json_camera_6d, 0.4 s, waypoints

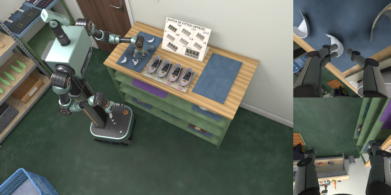R -210 124 1733, 48 49 72, 42 -86 30, 126, tips 0 -75 146, 12 74 147, -12 74 147. L -79 -360 2159, -10 52 84, 98 -7 17, 22, tips 0 20 146, 12 -19 147, -12 -19 147. Base. Camera 1726, -14 -49 -86
{"right": {"position": [-0.210, 0.124, 1.733], "rotation": [-0.770, -0.155, 0.619, 0.416, -0.857, 0.303], "gripper": 0.126, "thumb": [0.000, -0.075, 0.146], "index": [0.012, 0.074, 0.147], "middle": [-0.012, 0.074, 0.147]}, "left": {"position": [-0.079, -0.360, 2.159], "rotation": [-0.151, -0.848, 0.508, 0.983, -0.075, 0.167], "gripper": 0.022, "thumb": [0.000, 0.020, 0.146], "index": [0.012, -0.019, 0.147], "middle": [-0.012, -0.019, 0.147]}, "base": [0.000, 0.000, 0.000]}

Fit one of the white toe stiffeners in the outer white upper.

{"right": {"position": [-0.211, 0.123, 1.733], "rotation": [-0.770, -0.155, 0.619, 0.416, -0.858, 0.303], "gripper": 0.126, "thumb": [0.000, -0.075, 0.146], "index": [0.012, 0.074, 0.147], "middle": [-0.012, 0.074, 0.147]}, "left": {"position": [-0.081, -0.350, 2.176], "rotation": [-0.151, -0.849, 0.507, 0.983, -0.077, 0.165], "gripper": 0.022, "thumb": [0.000, 0.021, 0.145], "index": [0.012, -0.019, 0.147], "middle": [-0.012, -0.019, 0.147]}, "base": [0.000, 0.000, 0.000]}
